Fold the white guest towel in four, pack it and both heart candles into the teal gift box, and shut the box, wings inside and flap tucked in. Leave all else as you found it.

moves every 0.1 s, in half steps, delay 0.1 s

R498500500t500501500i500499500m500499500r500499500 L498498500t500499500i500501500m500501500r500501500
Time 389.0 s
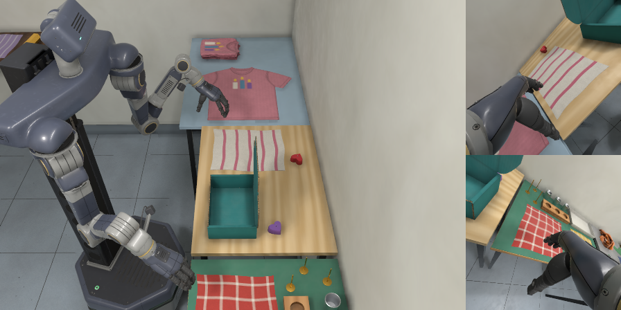C545 R452773395500600500596500472096t515488623i521606624m504606625r487607622l472604602e383773436 L474764577500600500404500528096t515512623i521394624m504394625r487393622l472396602e404771571

R496498510500496500500t500509501i500491501m500491500r500491500l500493504 L498498496500504500500t500491501i500509501m500509500r500509500l500507504
R494498526500492500500t500511501i500487501m500488500r500488500l500491505 L500500488500508500500t500489501i500513501m500512500r500512500l500509505
R491496550500484500500t500515501i500486501m500488500r500488500l501491504 L502500474500518500500t500485501i500514501m500512500r500512500l501509504
R489494576500476500500t500513500i500488500m500488500r500488500l501490504 L503498462500526500500t500487500i500512500m500512500r500512500l501510504
R486492592500470500500t500502500i500499500m500499500r500493500l500494502 L505498456500532500500t500498500i500501500m500501500r500507500l500506502
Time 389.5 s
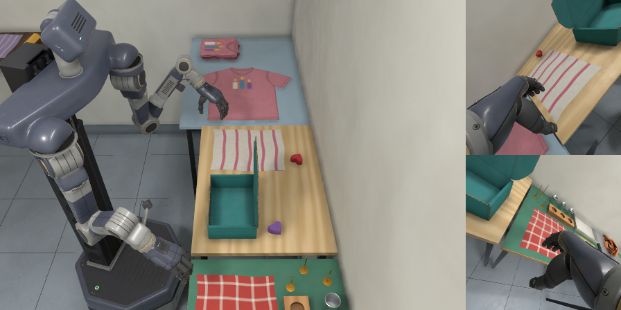C545 R450772406500600500599500484072t515504624i521589626m504592625r488592622l473594607e380774440 L475764571500600500408500540072t515496624i521411626m504408625r488408622l473406607e405771572

R484492600500466500500t500510500i500495500m500496500r500493500l500493502 L505498450500536500500t500490500i500505500m500504500r500507500l500507502
R484492604502464500500t500504500m500496500r500497500 L505498448500538500500t500496500m500504500r500503500
R484492604502464500500i500496500m500495500r500497500 L505498448498536498500i500504500m500505500r500503500
R484492602500466500500i500501500m500499500 L507498450498536498500i500499500m500501500
R484492602500466500500t500510500i500495500m500498500 L507498450500536500500t500490500i500505500m500502500
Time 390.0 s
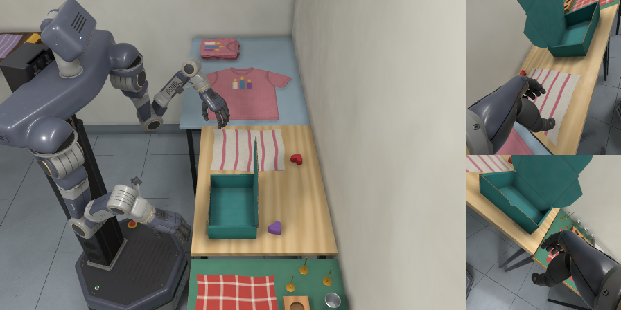C545 R446770434500600499599500517061t515510624i521585626m504587625r488585622l472587609e373775446 L477764557500600500428500569061t515490624i521415626m504413625r488415622l472413609e410769576

R484494604502466500500t499500500i500501500m500499500 L505498448500536500500t499500500i500499500m500501500
R484494604502466500500t500505500i500497500m500497500 L505500448500536500500t500495500i500503500m500503500e524484526
R484492602502466500500t500494500i500502500 L505498448500536500500t500506500i500499500e523476540
R484492602502466500500t500496500m500499500 L505498450498536500500t500504500m500501500e529476536
R484492602502466500500i500501500 L505498448498536500500i500499500
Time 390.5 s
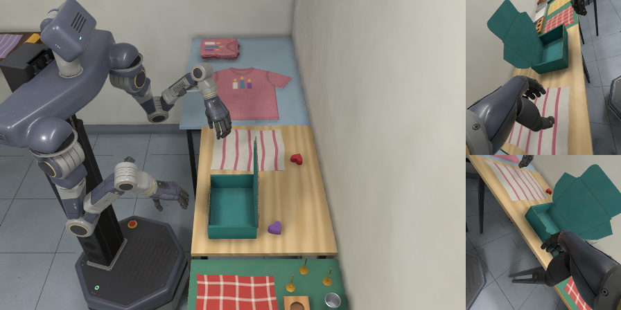C545 R443768460500600499590500544057t515512625i521584626m504584625r488585622l472587609e370774447 L479764545500600501453499588057t515488625i521417626m504416625r488415622l472413609e415765582

R486492602500466500500 L505498448498536500500
R486492602500464500500 L505498448500536498500
R484492602502464500500 L505498448500536498500
R482492602502466500500 L505498448498536500500
R484492602502466500500 L505498448498536500500
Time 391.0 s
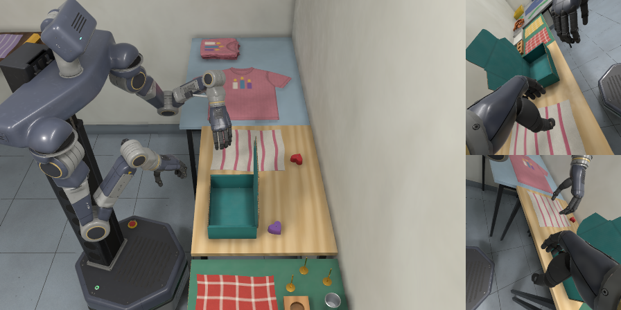C545 R438766491500600499568501574060t515510625i521584626m504584625r488585622l472587609e384774442 L481764529500600500489500599060t515490625i521416626m504416625r488415622l472413609e430759586

R484492602502466500500 L505498448500536500500
R484492602502466500500 L505498448500536500500
R484492600502466500500 L505498450500534498500
R486492596502468500500 L505498452498534498500
R489492578504474500500 L503498460498528500500
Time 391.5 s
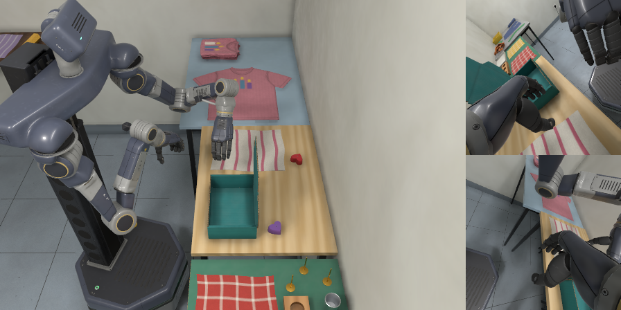C545 R434764519500600498541501591060t515510625i521584626m504584625r488585622l472587609e405768447 L484764515500600500524500597060t515490625i521416626m504416625r488415622l472413609e445752582

R491494552504482500500 L500498472500518500500e528482492
R496496528 L498498484500510500500
R498498510502498500500
hold
hold
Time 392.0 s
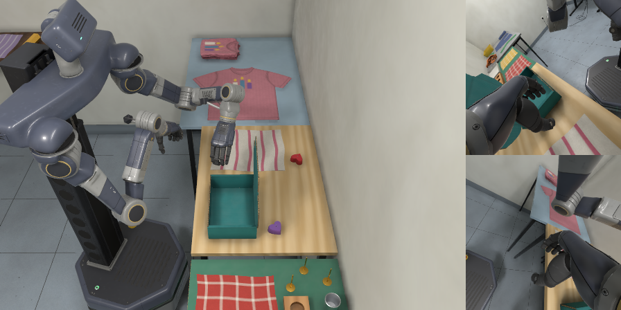C545 R433764527500600500533500595060t515510625i521584626m504584625r488585622l472587609e410766450 L484764511499600500533500595060t515490625i521416626m504416625r488415622l472413609e449750581

hold
hold
R496498498
hold
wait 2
B503501505
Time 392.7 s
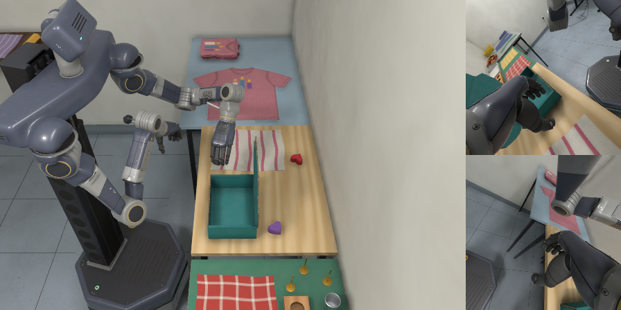C545 R433764527500600500533500594060t515510625i521584626m504584625r488585622l472587609e410766450 L484764511500600500532500595060t515490625i521416626m504416625r488415622l472413609e448750581

B509505519
R500500498 B517510537
B524514552
B528516560
B528517561
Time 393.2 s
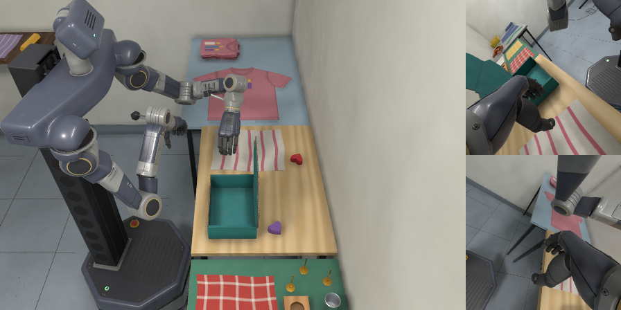C545 R440764539500600500518500598060t515510625i521584626m504584625r488585622l472587609e428766459 L493764531500600500518500598060t515490625i521416626m504416625r488415622l472413609e447750595

B525516555
B520512544
B512507528
hold
R495498494501500498500 L494496492
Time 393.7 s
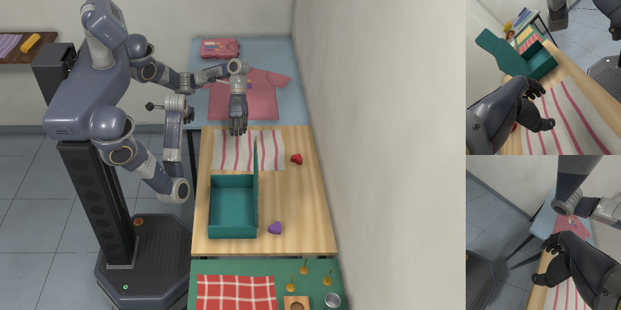C545 R445764552499600500505500600060t515510625i521584626m504584625r488585622l472587609e443766470 L498764552499600499504501600060t515490625i521416626m504416625r488415622l472413609e443750607

L495496494
hold
hold
R516504501 L516504501
R532508497 L532508497
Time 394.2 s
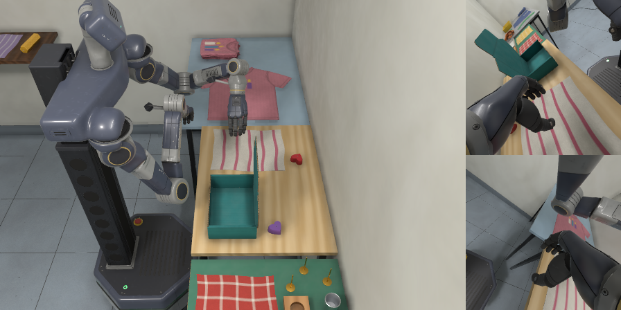C545 R446764551500600500505500600060t515510625i521584626m504584625r488585622l472587609e444766470 L499764551500600500504500600060t515490625i521416626m504416625r488415622l472413609e444749607

R558516497 L558516497
R580522498 L580522500
R597524499 L596526501
R601526500 L600528502
R596526501500498500500 L596526501e561454471
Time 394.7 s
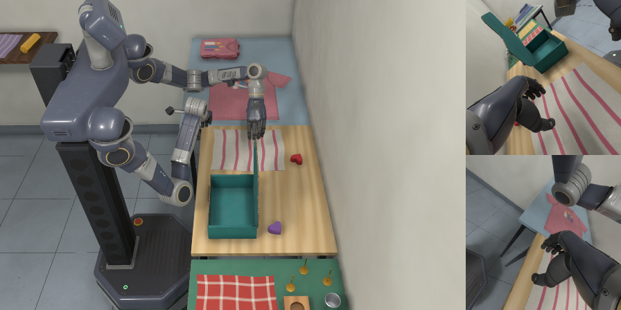C545 R468770552500600499505501600060t515510625i521584626m504584625r488585622l472587609e448764468 L521770551499600500504500600060t515490625i521416626m504416625r488415622l472413609e458742602

R588522500 L588522500
R566516498 L567516500
R540512498 L542510499
R519504500 L517502499
L503498499
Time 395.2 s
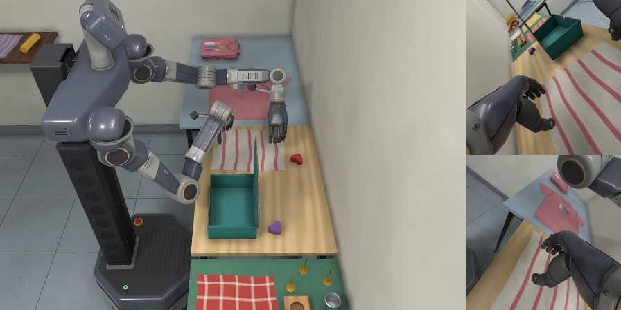C545 R484775552500600499504501600060t515510625i521584626m504584625r488585622l472587609e453760468 L537775552499600500504500600060t515490625i521416626m504416625r488415622l472413609e469733595

hold
hold
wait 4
R497500497
hold
hold
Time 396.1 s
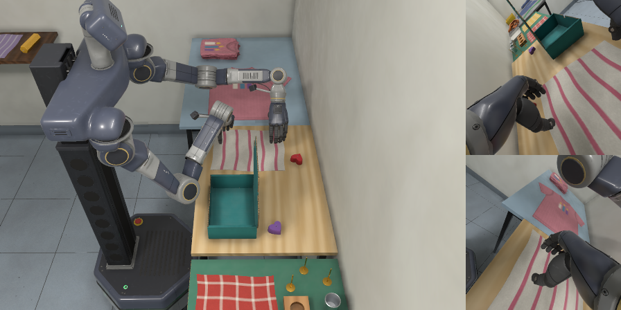C545 R484775552500600499504501600060t515510625i521584626m504584625r488585622l472587609e453761468 L537775552500600500504500600060t515490625i521416626m504416625r488415622l472413609e469733595

hold
R498516499 L498516499
R499534502 L499536502500498500500
R499546502 L499546502
R500546500 L499546502
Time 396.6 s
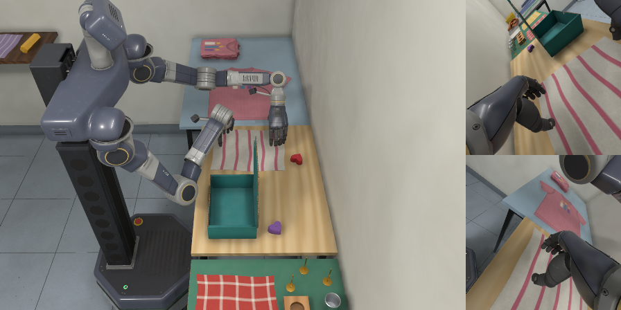C545 R484781552500600499504501600060t515510625i521584626m504584625r488585622l472587609e450762467 L537781552499600499503501600060t515490625i521416626m504416625r488415622l472413609e468736594

R499542497 L499542502
R499534497 L498532499
R498524499 L497522497
R498516499 L497516497
L498508499
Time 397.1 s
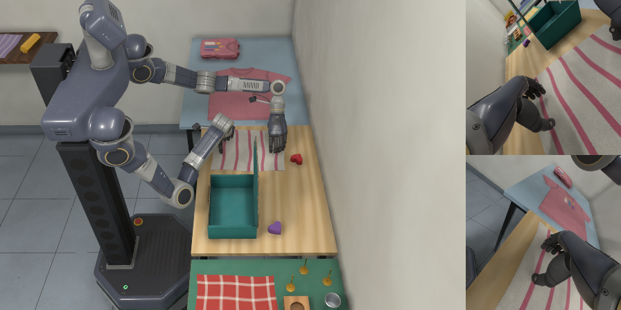C545 R484790552500600499504501600060t515510625i521584626m504584625r488585622l472587609e447764466 L538790552499600500503500600060t515490625i521416626m504416625r488415622l472413609e467738592

hold
hold
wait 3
L497496497
hold
hold
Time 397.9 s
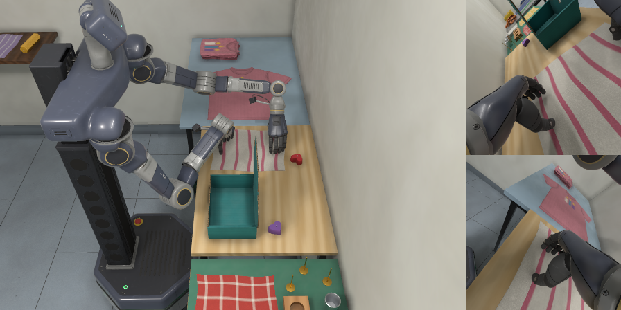C545 R484790552500600499504501600060t515510625i521584626m504584625r488585622l472587609e447764466 L538790552500600500503500600060t515490625i521416626m504416625r488415622l472413609e468738592

hold
R499502497 L496500499
R499504497 L496504499
R498506499 L498506499
R498508499 L499506497
R497508497 L499504497
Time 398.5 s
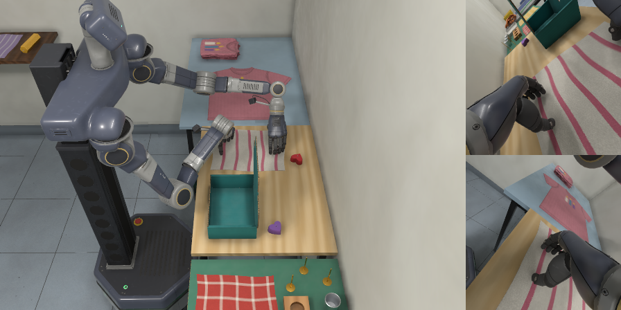C545 R484792553500600499504501600060t515510625i521584626m504584625r488585622l472587609e447765466 L537792552499600500503500600060t515490625i521416626m504416625r488415622l472413609e467739591

R497508497 L498504499
L498504499
R498502499
hold
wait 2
R499504497 L498500499
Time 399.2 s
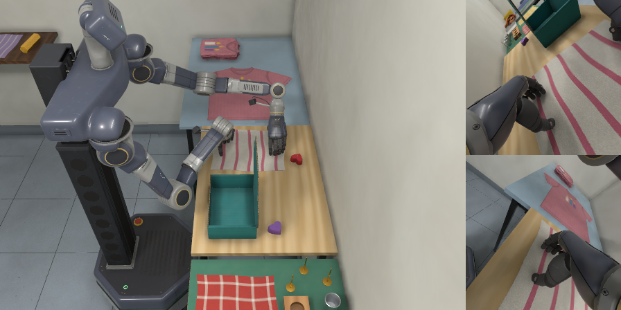C545 R484793552500600500504500600060t515509624i521584626m504584625r488585622l472587609e446765465 L537793552500600500503501600060t515490625i521416626m504416625r488415622l472413609e467739591

Ri500500499 L498502499
R499506497
hold
L499502497
Ri500500501
hold
Rt501500500
Rt500504500i500496500m500496501r500496500l500496500 Lt500496500i500503500m500504500r500504500l500504500
Rt500505500i500495500m500495500r500495500 L498504499t500495500i500504500m500505500r500505500
R499508497r500495500l500496500 Lr500505500l500504500
Rt500505500i500495500m500495500r500495500l500496500 Lt500495500i500505500m500505500r500505500l500504500
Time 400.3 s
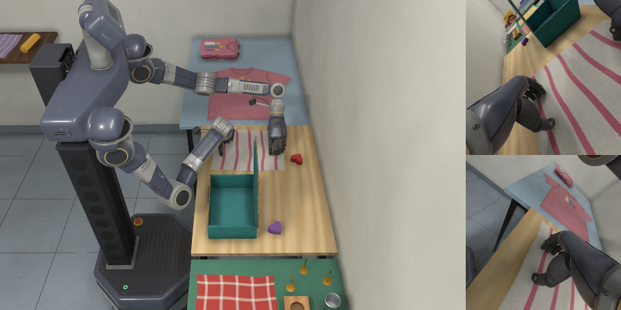C545 R484793552500600500504500600055t515511624i521581626m504581625r488581622l473583609e446765465 L538793552500600499503501600055t515489624i521418626m504419625r488419622l473417609e468739591

Ri500495500m500495500r500495500l500496500 Li500505500m500505500r500505500l500504500
Ri500495500m500495500r500495500l500496500 Lt500496500i500505500m500505500r500505500l500504500
Rt500505500i500495500m500495500r500495500l500496500 Lt500496500i500505500m500505500r500505500l500504500
Ri500495500m500495500r500495500l500496500 Lt500495500i500506500m500505500r500505500l500504500
Rt500505500i500495500m500495500r500495500l500496500 Lt500495500i500506500m500505500r500505500l500504500
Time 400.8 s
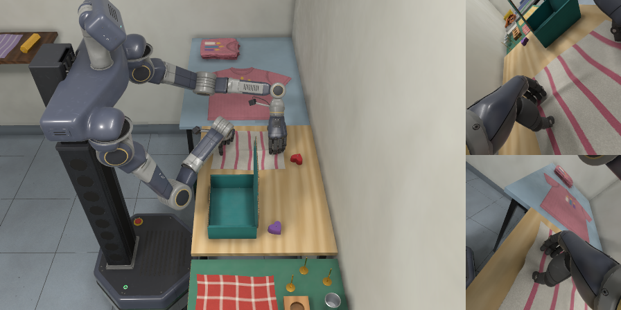C545 R484793552500600500504500600048t515514624i521577626m504575625r488575622l472578609e446765465 L538793552500600499503501600047t515486625i521423626m504425625r488425622l472422609e468739591

Rt500505500i500494500m500495500r500495500l500496500 L498502499t500495500i500506500m500505500r500505500l500504500
Rt501505500i500494500m500495500r500495500l500496500 Lt500495500i500506500m500505500r500505500l500504500
Rt501506500i500494500m500495500r500495500l500495500 L498504499t500495500i500506500m500505500r500505500l500505500
R496506499t500506500i500494500m500495500r500495500l500495500 Lt500494500i500507500m500505500r500505500l500505500
Rt500506500i500494500m500495500r500495500l500495500 Lt500494500i500507500m500505500r500505500l500505500
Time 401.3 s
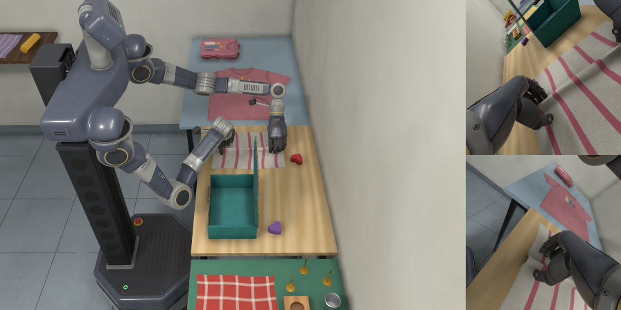C545 R484793552500600500504500600035t515519625i521570626m504568625r488566622l472570609e446765465 L538793552500600499503501600032t515479625i521431626m504433625r488434622l472430609e468739591

R499508497t500506500i500494500m500495500r500495500l500495500 Lt500494500i500507500m500505500r500505500l500505500
R499508497t501506500i500494500m500495500r500495500l500494500 Lt500494500i500507500m500505500r500505500l500506500
Rt501507500i500494500m500495500r500495500l500494500 Lt500494500i500508499m500505500r500505500l500506500
Rt500507500i500494500m500495500r500495500l500494500 L497504501t500494500i500508499m500505500r500505500l500506500
Rt500507500i500494500m500495500r500495500l500494500 Lt500494500i500507500m500505500r500505500l500506500
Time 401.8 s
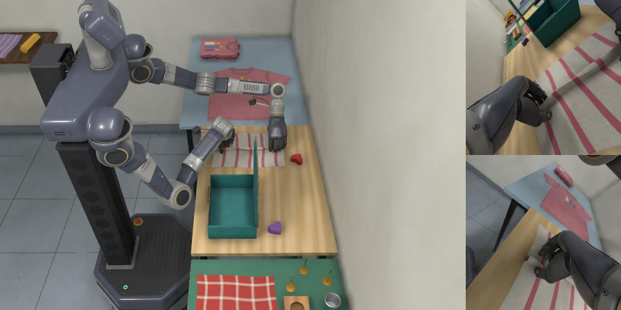C545 R484793552500600500504500600020t515525625i521561626m504560626r488558622l472562610e446765465 L538793552500600499503501600015t515471625i521442626m504441625r488441622l472438610e468739591

Rt500508500i500494500m500494500r500494500l500494500 Lt500493500i500505500m500505500r500505500l500506500
Rt500508500i500493500m500494500r500494500l500494500 Lt500493500i500506500m500505500r500505500l501506500
R497506497t501508499i500493499m500494499r500494500l501494500 Lt500493500i500507499m500505500r500505500l501506500
Rt501509499i500493499m500494500r500494500l501494500 Lt500492500m500505500r500506500l500506500
Rt501508499i500493498m500495500 Lm500506499
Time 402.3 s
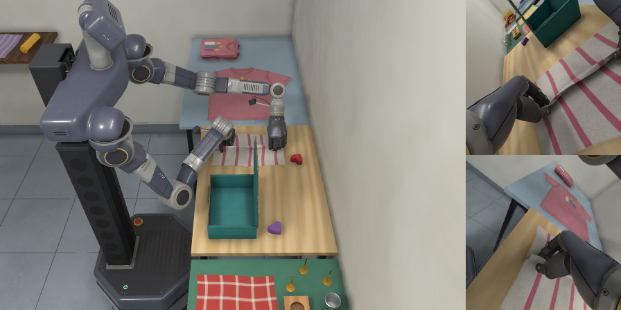C545 R484793552500600499504500600005t514533625i521553626m504552626r488551622l472553610e446765465 L538792552500600500503500600002t515465625i521449626m504448626r488448622l472447610e468739591

R498506499t501507500m500496500 Lt501489497i499505499m500502499
R498508499t501509498m500498499 L496504499t502476491i498512495m500506497
R498508499t503522492i499489496m500494497 Lt504465484i498518492m501508495
Rt504533485i498482492m501491495 Lt504463482i498520490m501509495
Rt504534483i497481491m501490494
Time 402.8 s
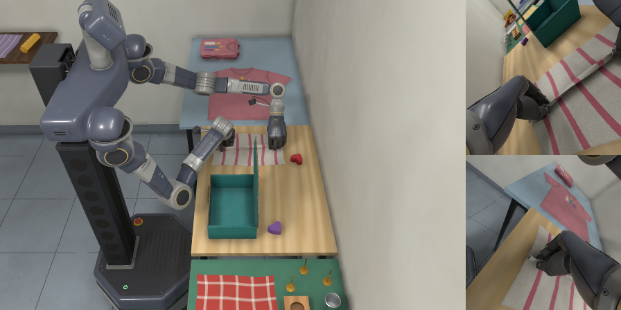C545 R484793552500600499504501600000t515537625i522550626m504549626r488547622l473549610e446765465 L537792552500600500503500600000t514462626i520450626m504451625r488453622l472451610e467739591

hold
hold
Rm503491496
R496504499 L498502499
R496496501 L498494499
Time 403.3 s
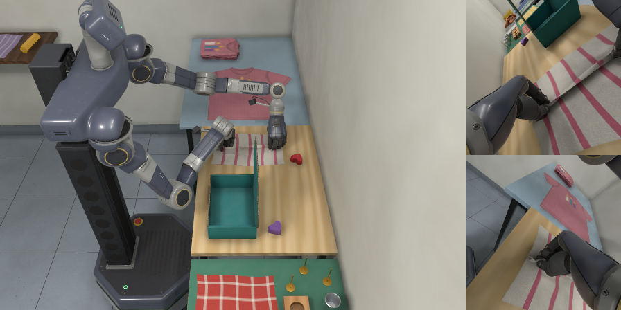C545 R485793552500600500504500600000t515539625i522549625m504548625r488547622l473549610e446765465 L537792552500600500503500600000t515461625i522450626m505450625r488453622l472451610e467739591

R495486503t504532484 L499484502501500498500
R496468507502498501500 L500466508t504465483
R494450513 L498450514
R494440525 L499438525
R497434537 L499432537
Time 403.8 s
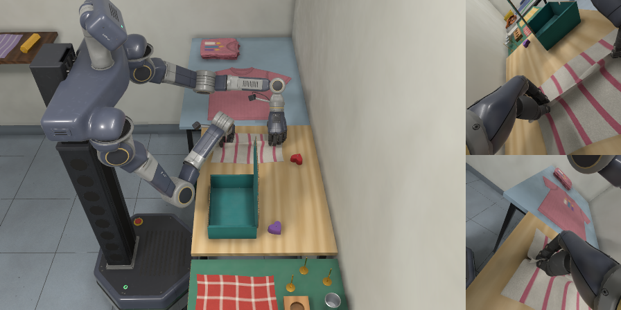C545 R484786554500600500503500600000t515539625i522549625m506548626r488547622l473549610e449763467 L537786554500600500504500600000t515461625i522450626m505451625r488453622l472451610e467738593

R500430546 L500428546
R499430550 L501428551
R499432550 L502430549
R498436546 L500436546
R498452533 L500450534e507464517
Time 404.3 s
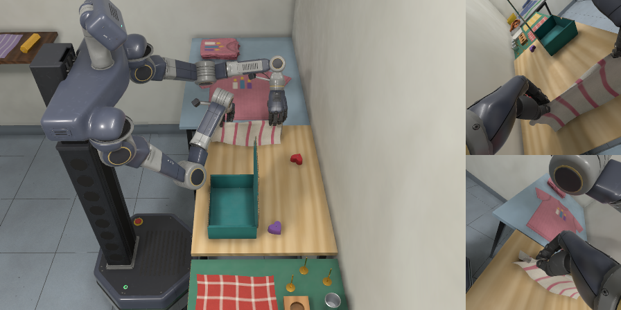C545 R485766568500600500503500600000t515539625i522549625m506548626r488547622l473549610e461750481 L538766568500600500503500600000t515461625i522450626m505451625r488453622l472451610e468729601

R498470520 L500466521
R498484508 L500482508
hold
hold
R496500499
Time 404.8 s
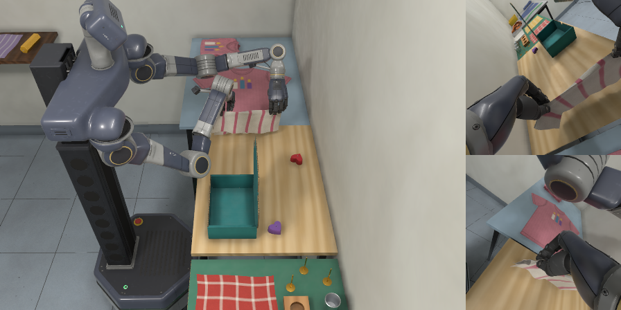C545 R485761572500600500503500600000t515539625i522549625m506548626r488547622l473549610e462747484 L538761572500600500503500600000t515461625i522450626m505451625r488453622l472451610e468725602

hold
hold
hold
hold
R497500497
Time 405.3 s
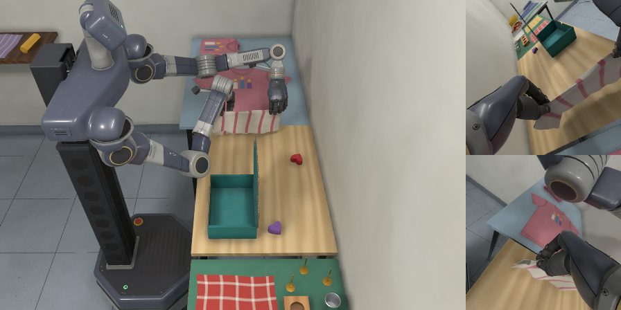C545 R485761572500600500503500600000t515539625i522549625m506548626r488547622l473549610e462747484 L538761572500600500503500600000t515461625i522449626m505451625r488453622l472451610e468725602

hold
R497502495 L497500495
R496508486 L498506487
R495518475 L497516476
R497532457 L497530455
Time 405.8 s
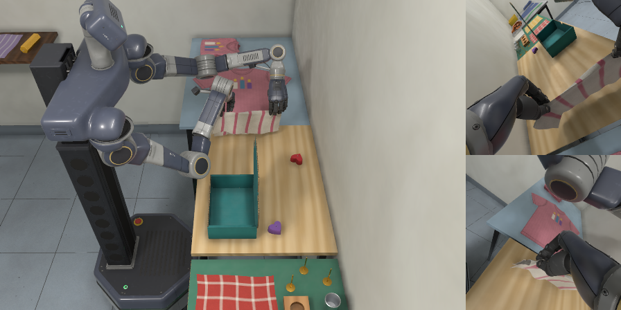C545 R485761571500600500503500600000t515539625i522549625m506548626r488547622l473549610e462748483 L538761571500600500503500600000t515461625i522449626m505451625r488453622l472451610e468726602

R496544440 L498542441
R494550431 L496548432
R495550427 L495548427
R495550427 L495548427
R493550429 L495546427
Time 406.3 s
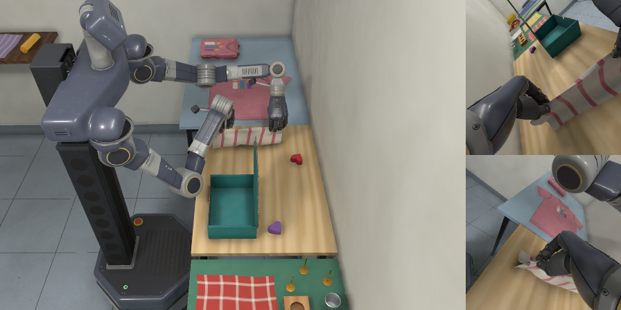C545 R484773556500600500503500600000t515539625i522549625m506548626r488547622l473549610e454759471 L537773556500600500503500600000t515461625i522449626m505451625r488453622l472451610e468734596

R494548431 L497546430
R494546431 L496544432e506514468
R494542431 L496540434e507510471
R496538434 L497536436
R496532440 L498528441
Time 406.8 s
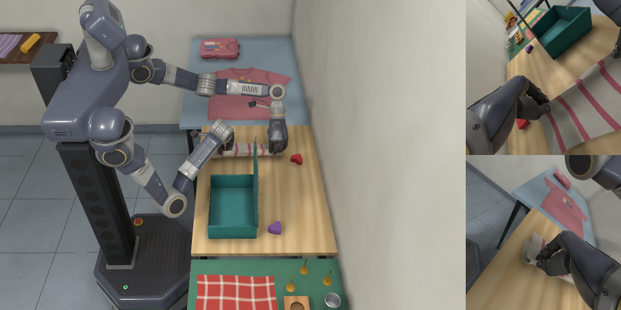C545 R484786537500600501503499600000t515539625i522549625m506548626r488547622l473549610e440768459 L537786537500600500503500600000t515461625i522449626m505451625r488453622l472451610e469739587

R496524446 L498522447
R496516459 L495514461
R496510472 L498508474
R496506486 L499504489
L499500497
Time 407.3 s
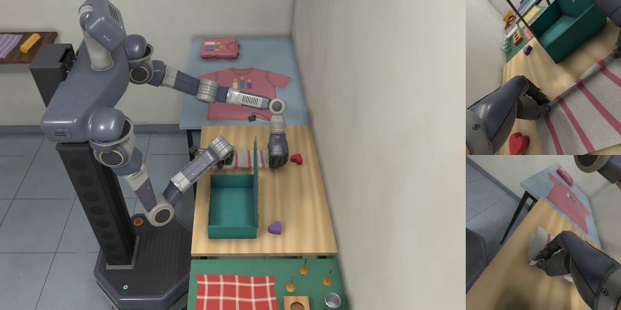C545 R483792524500600500503500600000t515539625i522549625m506549626r488547622l473549610e431772455 L536792524500600500503500600000t515461625i522449626m505450625r488453622l472451610e471741580

hold
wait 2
Rt503531485r500501500 Lt504466483i497520491
Rt502517492i498495497m498501498r499511502l497509502 Lt502480491i499507497m499498499r499491502l497492502
Rt500488500i500522503m498524502r498529502l496526503 Lt500509499i500482502m498479502r499477502l498478503
R498498499t500469501i501537501m498539500r498538501l498535500 Lt500528500i500465500m499468501r500463500l501467500
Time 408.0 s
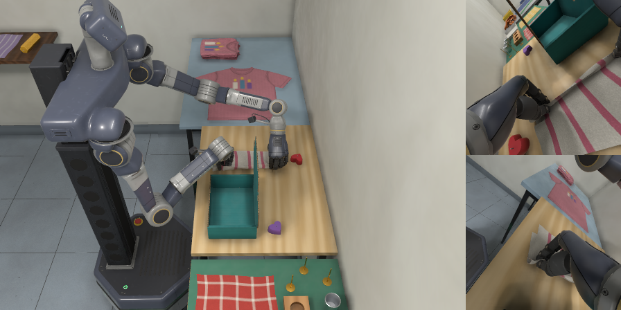C545 R483792524500600500503500600000t515540624i522551626m505550626r487552623l471554611e431772455 L536792524500600500503500600000t515461625i522450626m505449625r487448623l470447611e470741580

Rt501462500i499533500m499534499r500527499l501527498 Lt501534500i500463499m499466500r500471499l503471498
Rt500472499i498520497m499522497r502512498l502514497 Li499475497m500480499r501484498l503482497
Rt499489498i498511497m500510498r502508498l502512497 Lt500512499i499490498m500491499r501492498l502492498
Rt500497500i500505499m500503500 Ll501496499
Rt500500501l501507498 Ll500497499
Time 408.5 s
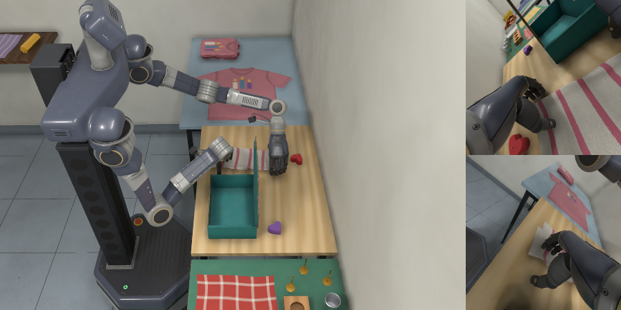C545 R483792524500600500503500600069t515504624i520587625m504589625r487585623l472584611e431772455 L536792524500600500503500600066t515493625i521413626m504414626r487415622l472413610e470741580

Rl500504499 Lr500499500
hold
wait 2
L498498499
R498496499 L498494499
R498484499 L498482499
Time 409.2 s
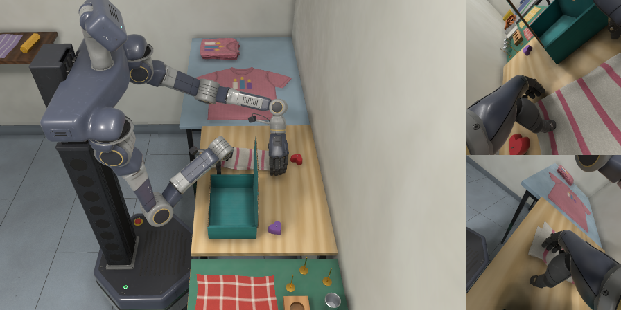C545 R483792524500600500503500600071t515504625i521590625m504590625r487590622l472591609e431772455 L536791524500600500503500600067t515494625i521412626m504413626r488412621l472410609e471741580

R498468499 L498468499
R501456498500504500500 L497454501
R503450499500508500500 L500448506500498500500
R510460503500516500500 L503454518500494500500
R515476505500526500500 L505464531500490500500
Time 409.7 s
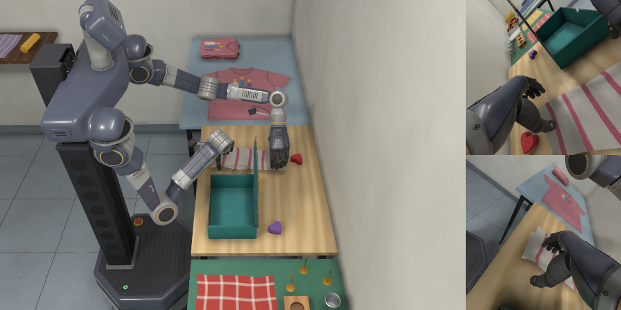C545 R484782524500600500507500600071t515504625i521590625m504590625r487590622l472591609e435771455 L537781525501600500502500600067t515494625i521412626m504413626r488412621l472410609e471739582

R518488508500532500500 L507474538498490499500e499488525
R520492510500534500500 L510480543498490499500
R522494509500536500500 L509482545498488499500
R522496509500536500500 L510482543498488499500
R520496508501536498500 L510480543498490499500
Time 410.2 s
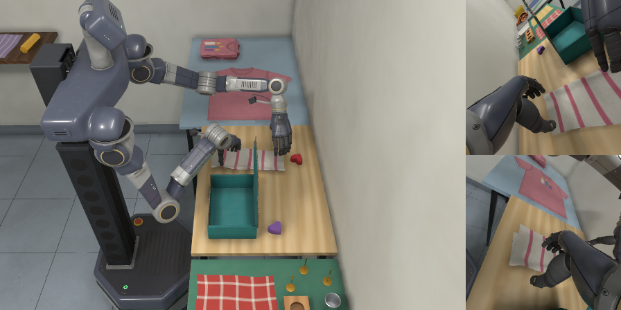C545 R491779527499600500541500591071t515504625i521590625m504590625r488590622l472591609e436770457 L540775537501600498491502600067t515494625i521412626m504413626r488412621l472410609e469737590

R520496508501536498500 L510480543500490500500
R520496508500536500500 L510482543500488500500
R522496509500536500500 L509482545498488499500
R522496509500536500500 L509482545498488499500
R520496510501536498500 L510482543498488499500
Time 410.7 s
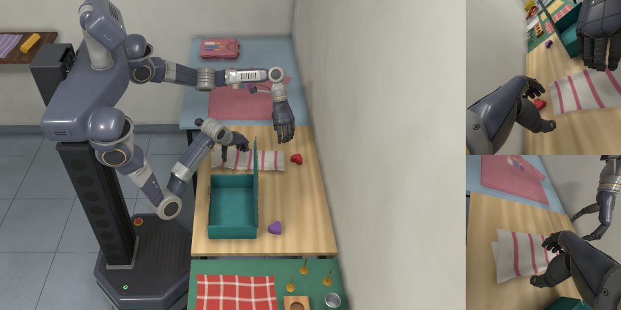C545 R497778530499600500570500571071t515504625i521590625m504590625r488590622l472591609e438769460 L543770550502600497480503598067t515494625i521412626m504413626r488412621l472410609e468735595

R520496508501536498500 L510482543500490500500
R520496508500536500500 L510480543500490500500
R520494508500536500500 L508480542498490499500
R520494508500536500500 L508482542498488499500e498486520
R522494509500536500500 L510482543498488499500
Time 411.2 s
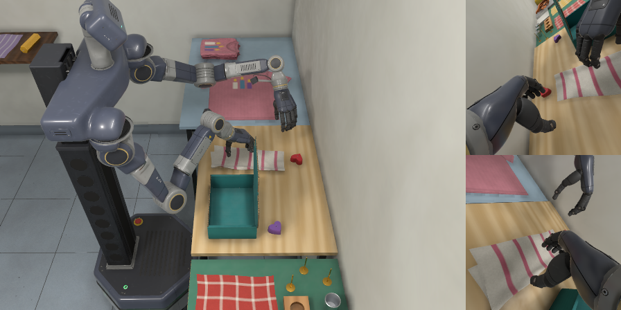C545 R503777532500600501590500543071t515504625i521590625m504590625r488590622l472591609e443767465 L546765562502600495470505595067t515494625i521412626m504413626r488412621l472410609e467732600

R520496508500536500500 L510480543498488499500
R520496508500536500500 L508480542500490500500
R520496508500536500500 L508482542500490500500
R520496508498534499500 L508482540498488499500
R518496508498532499500e524478522 L508484536499490497500
